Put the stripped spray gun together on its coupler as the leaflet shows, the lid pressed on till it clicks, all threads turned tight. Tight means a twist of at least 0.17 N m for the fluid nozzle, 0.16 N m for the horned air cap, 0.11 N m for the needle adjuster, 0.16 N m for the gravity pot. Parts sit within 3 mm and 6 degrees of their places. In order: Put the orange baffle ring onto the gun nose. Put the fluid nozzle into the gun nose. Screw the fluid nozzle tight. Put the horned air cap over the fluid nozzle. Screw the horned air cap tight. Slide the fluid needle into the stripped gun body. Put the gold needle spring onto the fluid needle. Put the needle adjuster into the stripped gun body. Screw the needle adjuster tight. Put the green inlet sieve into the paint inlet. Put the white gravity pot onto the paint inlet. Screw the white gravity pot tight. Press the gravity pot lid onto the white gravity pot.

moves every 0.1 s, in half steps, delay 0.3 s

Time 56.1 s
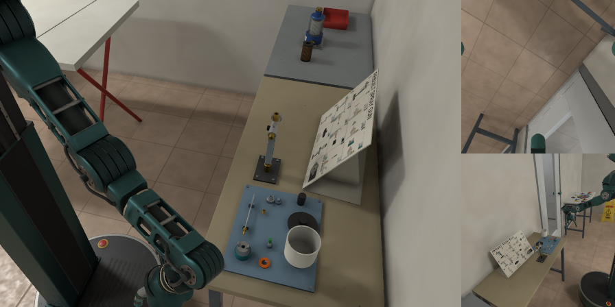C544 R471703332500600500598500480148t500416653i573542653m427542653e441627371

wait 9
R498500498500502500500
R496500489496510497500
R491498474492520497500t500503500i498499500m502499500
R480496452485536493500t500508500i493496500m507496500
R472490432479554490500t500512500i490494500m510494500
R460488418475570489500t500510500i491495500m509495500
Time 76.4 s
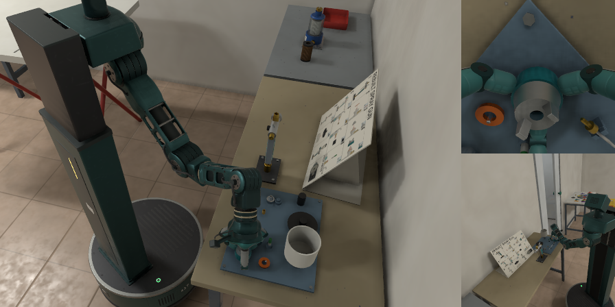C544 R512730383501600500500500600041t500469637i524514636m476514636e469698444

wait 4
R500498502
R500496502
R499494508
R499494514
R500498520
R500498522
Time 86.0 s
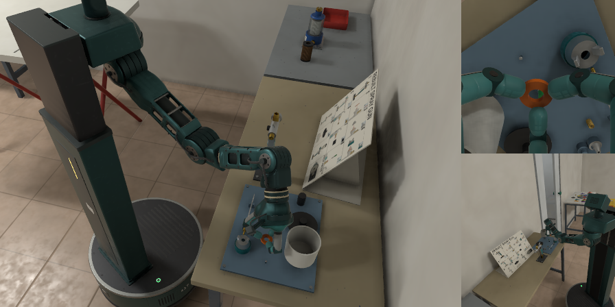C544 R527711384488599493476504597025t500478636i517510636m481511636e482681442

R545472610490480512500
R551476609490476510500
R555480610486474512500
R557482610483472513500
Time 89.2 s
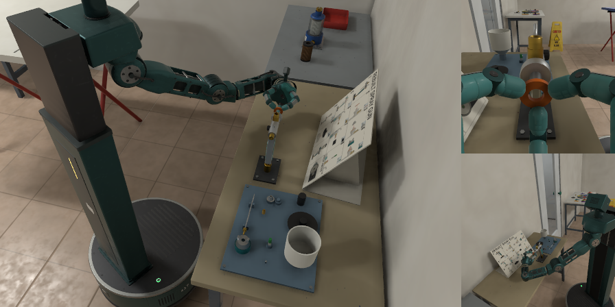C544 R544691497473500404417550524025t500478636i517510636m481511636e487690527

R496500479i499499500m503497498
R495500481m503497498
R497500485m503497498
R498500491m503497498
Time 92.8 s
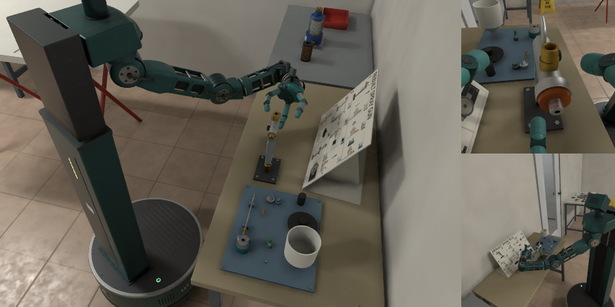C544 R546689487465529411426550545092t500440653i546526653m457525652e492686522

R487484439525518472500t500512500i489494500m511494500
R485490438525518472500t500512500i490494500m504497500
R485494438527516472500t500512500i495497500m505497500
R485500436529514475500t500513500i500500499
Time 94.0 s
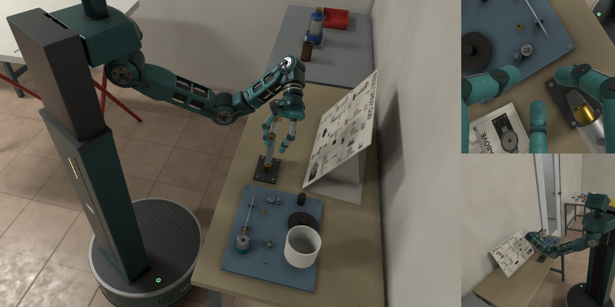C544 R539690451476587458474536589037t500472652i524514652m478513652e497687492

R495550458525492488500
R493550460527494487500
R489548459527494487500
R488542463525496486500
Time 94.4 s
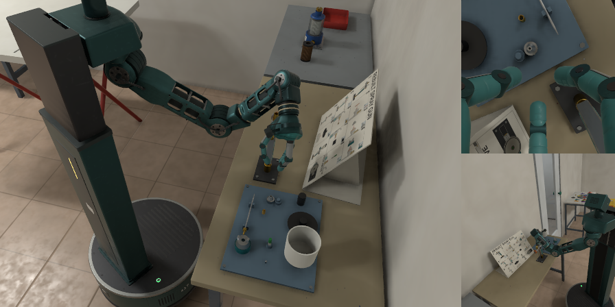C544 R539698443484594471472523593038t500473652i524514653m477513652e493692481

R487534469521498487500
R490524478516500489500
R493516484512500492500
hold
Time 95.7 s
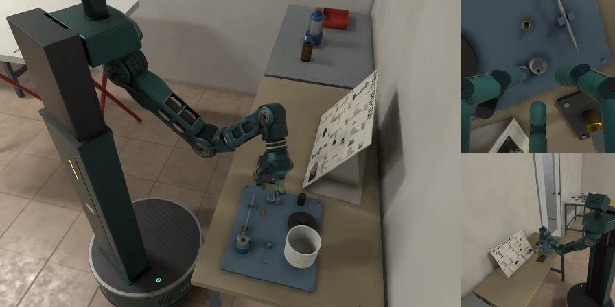C544 R536715431500600500469500595038t500473652i524514653m477514652e484699467

R498540502
R500530500
R500520500
R500510500
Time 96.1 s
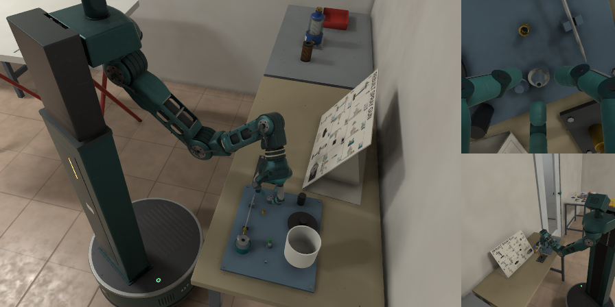C544 R536723431500600500469500595038t500473652i524514653m477514652e481704468

hold
Ri500500499
Rt500505500i495497499m504498500
Ri495497500
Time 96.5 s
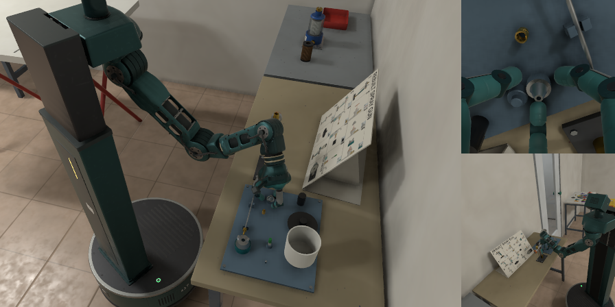C544 R536728431500600500469500595038t500473652i524514653m477514652e479705469

R500500500t500505500m504498500
Rt500505500i496498500m504498500
Rt500505500i495497500m504498500
Rt500505500m504498500
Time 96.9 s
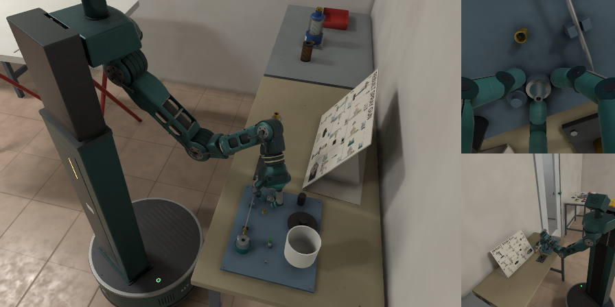C544 R536728431500600500469500595030t500477652i520511652m479512652e479706469

Rt500505500i498499500m504498500
Rt500502498i497498498m503498498
Rt500506496i491495495m508495495
Rt500510495i486492493m513493493
Rt500511495i486492492m513493493
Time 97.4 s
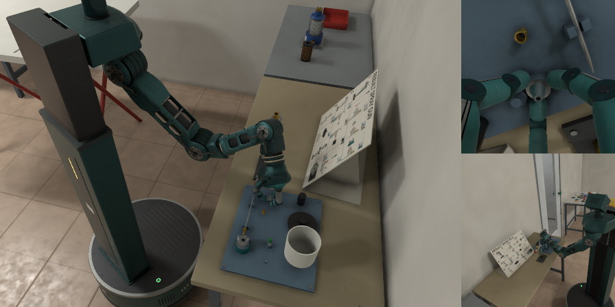C544 R536728431500600500469500595021t500482653i516509653m483510653e479706469

Ri487492493
hold
hold
hold
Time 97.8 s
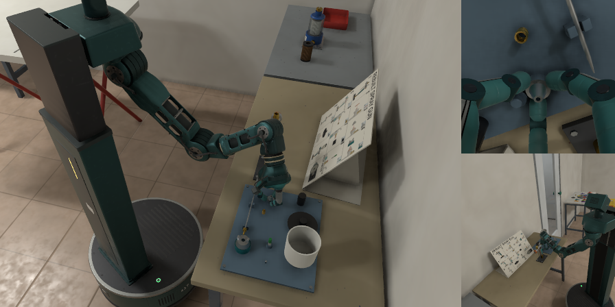C544 R536728431500600500469500595019t500483652i515509652m484509652e479706469

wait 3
R500498500
R500494500
R500486500
R500478500
R500468500
R500460500
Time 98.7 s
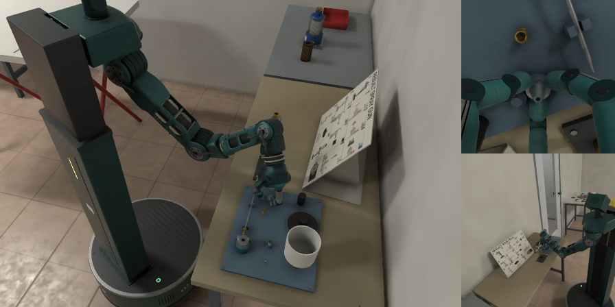C544 R536727431500600500469500595019t500483652i515509652m484509652e479705469

R500456500
R500454500
R500460500
R500472500
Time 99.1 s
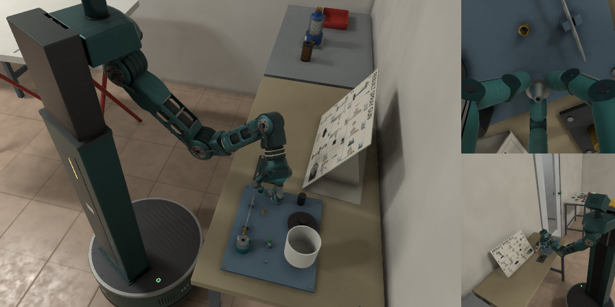C544 R536721431500600500469500595019t500483652i515509652m484509652e481703468

R500484500
hold
hold
hold
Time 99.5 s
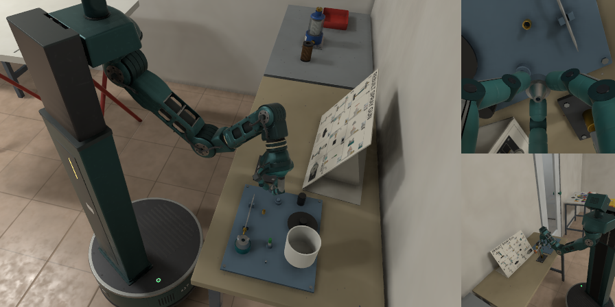C544 R536714431500600500469500595019t500483652i515509652m484509652e484699467

R508492503501506496500
R517482505500514488500
R531468508498524477500
R543458510498534469500
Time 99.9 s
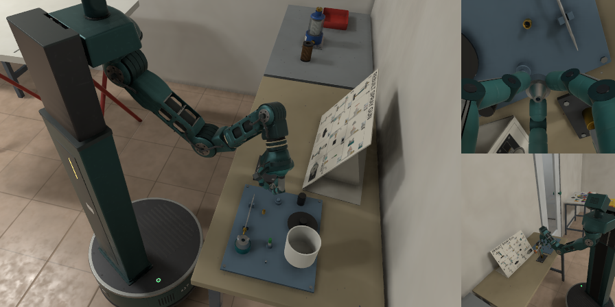C544 R536713431500600500469500595019t500483652i515509652m484509652e484699467

R557442512500546457500
R567432514501554447500
R569428515503558440500
R567428514506558436500
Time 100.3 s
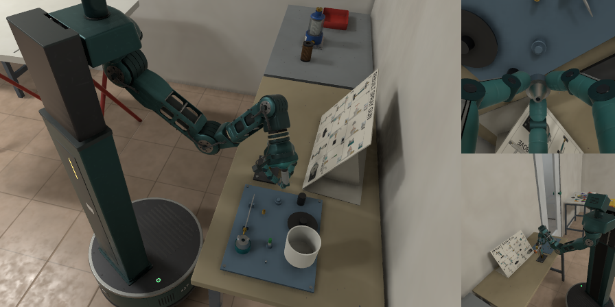C544 R544706432518598498489504599019t500483652i515509652m484509652e487696468

R562432515508558434500
R558436519510558435500
R553442524512558433500
R550448529515556431500
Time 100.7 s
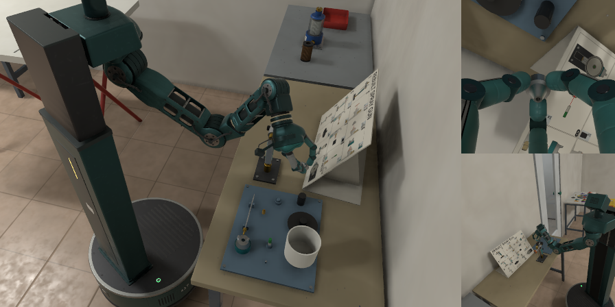C544 R559691435554583486530496595019t500483652i515509652m484509652e491693472

R544456537516554432500i488491493m511493494
R538464546516554432500i488491493m511493494
R530474556516554434500i488491493m511493494
R525482565518552436500i488491493m511493494
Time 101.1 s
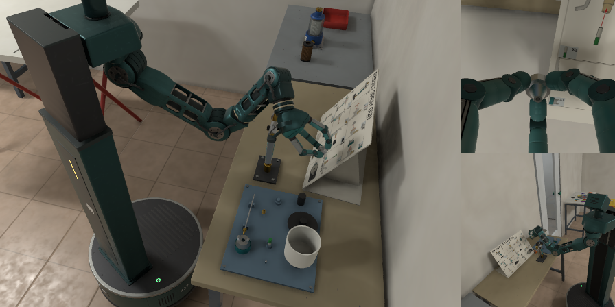C544 R569680439576557468555471578019t500483652i515509652m484509652e493692479

R517492576518548436500i488491493m511493494
R509500585515546438500i488491493m511493494
R497512593515546440500i488491493m511493494
R488516599515544442500i488491493m511493494
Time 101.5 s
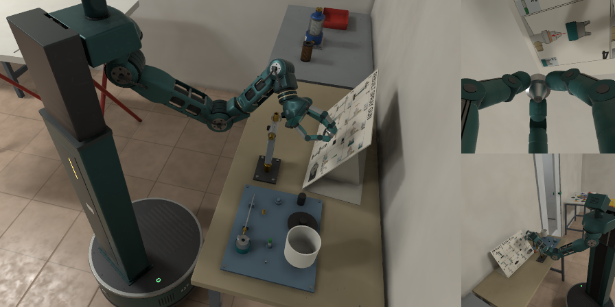C544 R576673451577523440556432547019t500483652i515509652m484509652e494693492

R475522603513542441500i488491493m511493494
R467526604513540441500i488491493m511493494
R457532602512540443500i488491493m511493494
R450532597510540443500i488491493m511493494
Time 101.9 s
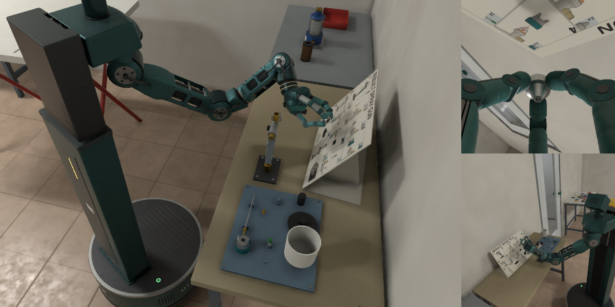C544 R575675470559500419533409524019t500483652i515509652m484509652e492693507

R441534587511542441500i488491493m511493494
R437536576511544439500i488491493m511493494
R438536560511546437500i488491493m511492494
R441534542513546437500i488491493m511492494
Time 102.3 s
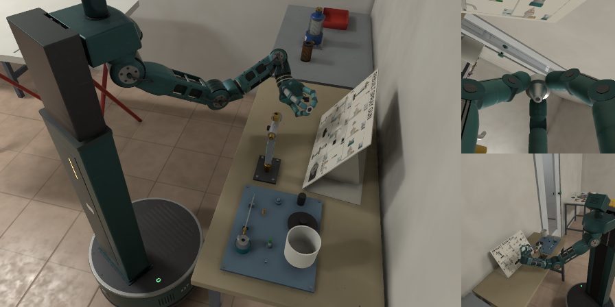C544 R565681491531488406498401512019t500483652i515509652m484509652e489691520

R451528524512542445500i488491493m511492494
R459522511510536455500i488491493m511492494
R473516503508526467500i488491493m511492494
R484510499506518479500i488491493m511492494
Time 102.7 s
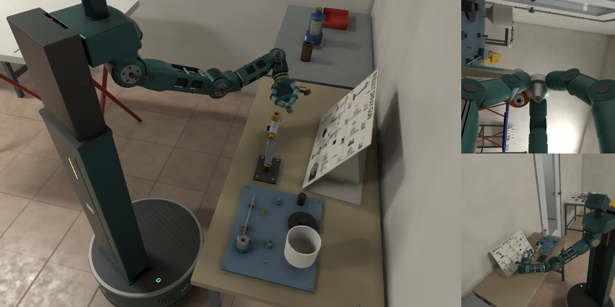C544 R551688502495491401459409510019t500483652i515509652m484509652e489685529

R492504497504510491500i488491493m511492494
R496500497503504496500i488491493m511492494
Ri488491493m511492494
R500500500i488490493m511492494
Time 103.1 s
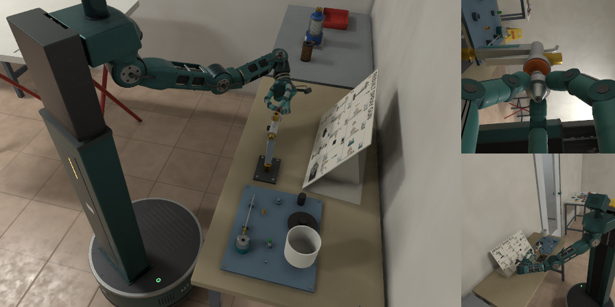C544 R546691502477499403444419515019t500483652i515509652m484509652e491681530

Ri488490493m511492494
Ri488490493m511492494
Ri488490493m511492494
R498498498i488490493m511492495
R497498493i488490493m511492495
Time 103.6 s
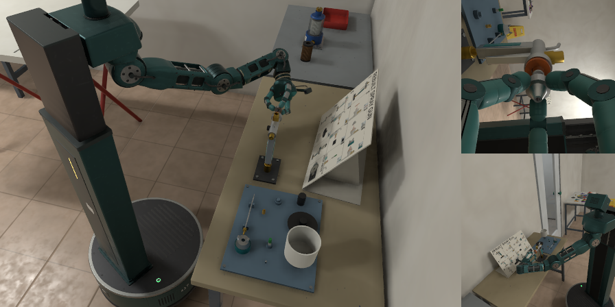C544 R545691502476500403443419514019t500483652i515509652m484509652e491681530

R496500487i488490493m511492494
R495500483i488490493m511492494
R495500481i488490493m511492494
R495500481498500500500i488490493m511492494
R495500483i488490493m511492494
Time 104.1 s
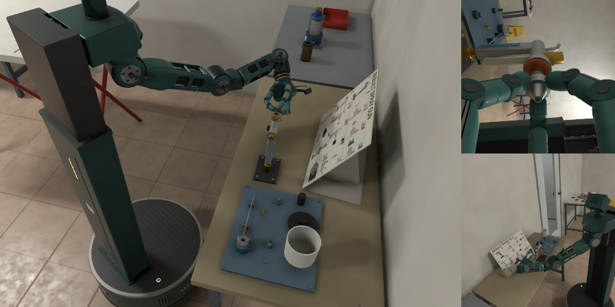C544 R545691501476500403443419514019t500483652i515509652m484509652e491682529

R497500485i488490493m511492494
R498498489i488490493m511492494
Ri488490493m511492494
Ri489490493m511492494
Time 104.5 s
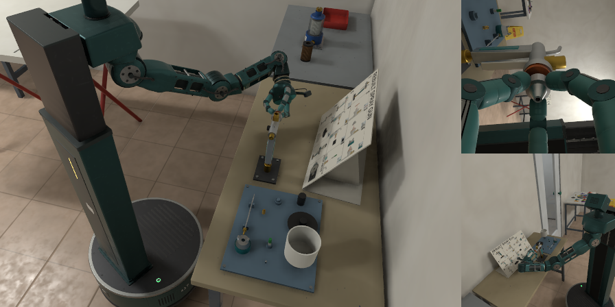C544 R544691497476499403443419515019t500483652i515509652m484509652e489687526

Ri489490493m511492494
Ri489490493m511492494
Ri489490493m511492494
R499500496499500494500i489490494m510492495
R497500495490500466500t500510496i490491494m509493495
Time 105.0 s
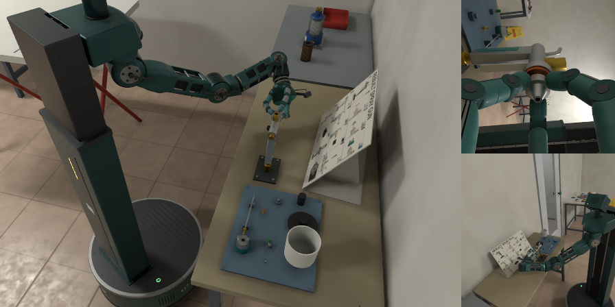C544 R544691496476499403443419515019t500482652i515509652m484509652e489688526

R497500495482500432500i490491494m509493495
R499500496477502414500t500509496i490491494m509493495
R499500496476500408500i491491495m508493496
R497500495474500408500i491491495m508493496
R499500496475500414500t500507497i493493496m506495497
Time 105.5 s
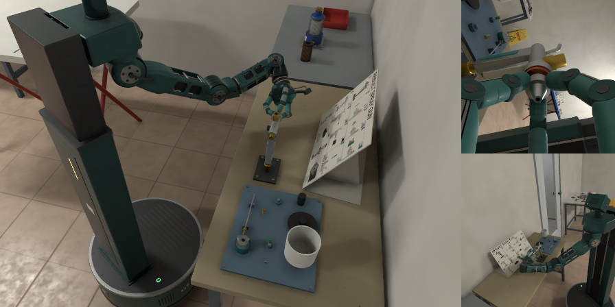C544 R544691496476499403426435519019t500482652i515509652m484509652e487691526

R499500496486500445500t500502499i498498499m502498499
R500500498497500483500t500499500i501500500m499500500
R498500498510500534500
R498500498521500575500t500498500i501501500m499501500
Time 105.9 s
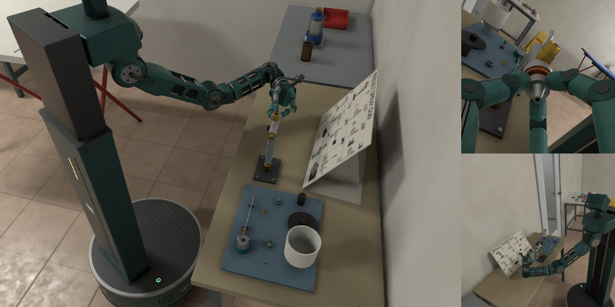C544 R544691496475499403403495525019t500482652i515509652m484509652e483696525

R500500498527500596500i501501500m499501500
R502498500528500601500
R502498500526500600500
R500498500526500592500t500502500i498499500m502499500
